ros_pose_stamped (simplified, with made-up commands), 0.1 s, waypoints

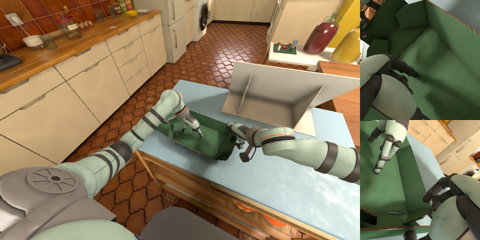R 488 6 70, 12 13 -98, 69 70 18, 30, tips 12 10 91, 13 69 91, 5 37 63. L 483 175 11, 0 1 -100, -3 100 1, 60, tips 12 11 103, 13 -87 104, 5 -37 62. Base. Camera 141 36 544, 56 33 -76, 44 -90 -7
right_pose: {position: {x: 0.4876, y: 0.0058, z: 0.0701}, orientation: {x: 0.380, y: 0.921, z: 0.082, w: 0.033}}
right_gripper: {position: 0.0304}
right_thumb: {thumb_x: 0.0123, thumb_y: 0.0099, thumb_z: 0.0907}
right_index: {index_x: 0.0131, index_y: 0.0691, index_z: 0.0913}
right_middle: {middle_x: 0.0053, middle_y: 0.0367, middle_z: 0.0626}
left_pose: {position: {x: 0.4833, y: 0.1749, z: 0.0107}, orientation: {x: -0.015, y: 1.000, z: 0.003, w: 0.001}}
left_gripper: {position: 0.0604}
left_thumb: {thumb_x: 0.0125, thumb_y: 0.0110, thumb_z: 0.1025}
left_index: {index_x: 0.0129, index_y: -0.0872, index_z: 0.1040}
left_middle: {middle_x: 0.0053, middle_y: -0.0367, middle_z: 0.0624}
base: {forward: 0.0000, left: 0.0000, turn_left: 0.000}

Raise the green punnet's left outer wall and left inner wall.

right_pose: {position: {x: 0.4941, y: 0.0724, z: 0.0799}, orientation: {x: 0.378, y: 0.921, z: 0.084, w: 0.034}}
right_gripper: {position: 0.0299}
right_thumb: {thumb_x: 0.0125, thumb_y: 0.0099, thumb_z: 0.0905}
right_index: {index_x: 0.0127, index_y: 0.0690, index_z: 0.0907}
right_middle: {middle_x: 0.0053, middle_y: 0.0372, middle_z: 0.0623}
left_pose: {position: {x: 0.4828, y: 0.1780, z: -0.0023}, orientation: {x: -0.013, y: 1.000, z: 0.025, w: 0.001}}
left_gripper: {position: 0.0445}
left_thumb: {thumb_x: 0.0128, thumb_y: 0.0102, thumb_z: 0.1031}
left_index: {index_x: 0.0150, index_y: -0.0737, index_z: 0.1067}
left_middle: {middle_x: 0.0050, middle_y: -0.0369, middle_z: 0.0620}
base: {forward: -0.0002, left: 0.0001, turn_left: 0.000}
